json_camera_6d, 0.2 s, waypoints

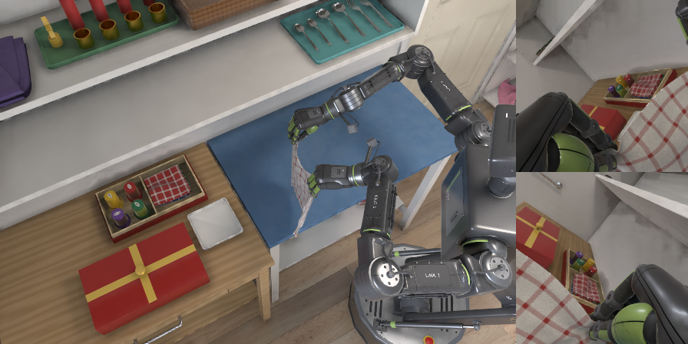R 123 -105 1398, -37 58 73, -90 -4 -43, 0, tips 13 39 126, 21 52 126, 4 50 126, -12 47 122, -28 49 110. L 172 40 1271, -34 45 82, 93 31 21, 0, tips 15 -37 126, 23 -49 125, 4 -48 126, -12 -47 122, -28 -49 109. Base. Camera 2206, -4 -54 -84
{"right": {"position": [0.123, -0.105, 1.398], "rotation": [0.217, 0.816, -0.535, -0.902, -0.043, -0.430], "gripper": 0.000, "thumb": [0.013, 0.039, 0.126], "index": [0.021, 0.052, 0.126], "middle": [0.004, 0.050, 0.126], "ring": [-0.012, 0.047, 0.122], "little": [-0.028, 0.049, 0.110]}, "left": {"position": [0.172, 0.040, 1.271], "rotation": [0.156, -0.837, 0.525, 0.928, 0.306, 0.212], "gripper": 0.000, "thumb": [0.015, -0.037, 0.126], "index": [0.023, -0.049, 0.125], "middle": [0.004, -0.048, 0.126], "ring": [-0.012, -0.047, 0.122], "little": [-0.028, -0.049, 0.109]}, "base": [0.000, 0.000, 0.000]}

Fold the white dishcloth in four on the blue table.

{"right": {"position": [0.090, -0.098, 1.389], "rotation": [0.407, 0.756, -0.512, -0.822, 0.059, -0.566], "gripper": 0.000, "thumb": [0.016, 0.058, 0.121], "index": [0.020, 0.041, 0.122], "middle": [0.004, 0.045, 0.124], "ring": [-0.012, 0.047, 0.122], "little": [-0.028, 0.050, 0.110]}, "left": {"position": [0.180, 0.054, 1.279], "rotation": [-0.029, -0.840, 0.543, 0.939, 0.163, 0.302], "gripper": 0.000, "thumb": [0.016, -0.054, 0.120], "index": [0.021, -0.040, 0.122], "middle": [0.005, -0.044, 0.123], "ring": [-0.012, -0.047, 0.122], "little": [-0.027, -0.049, 0.110]}, "base": [0.000, 0.000, 0.000]}
